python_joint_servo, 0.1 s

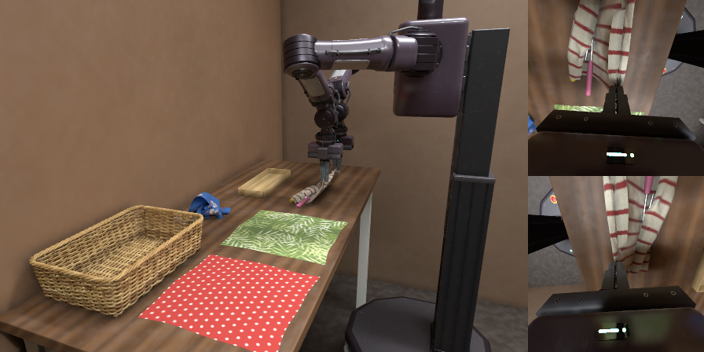R joints 88 23 -112 116 -70 -12 92, 332 -56 101, 0 0 -100, 100 0 0, 2. L joints 92 29 -117 119 -66 -11 87, 341 95 101, 0 0 -100, -100 0 0, 2. Torso joints 778. Base. Camera 28 1334 489, 38 -88 -29, -92 -39 -3
right.servo_j([1.530, 0.398, -1.950, 2.027, -1.229, -0.209, 1.604])
right.gripper.move(0.002)
left.servo_j([1.610, 0.510, -2.045, 2.078, -1.149, -0.189, 1.521])
left.gripper.move(0.002)
torso.move(0.778)
base.move(0.000, 0.000, 0.000)

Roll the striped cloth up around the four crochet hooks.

right.servo_j([1.507, 0.381, -1.992, 2.053, -1.198, -0.257, 1.639])
right.gripper.move(0.003)
left.servo_j([1.570, 0.503, -2.069, 2.105, -1.132, -0.249, 1.547])
left.gripper.move(0.003)
torso.move(0.779)
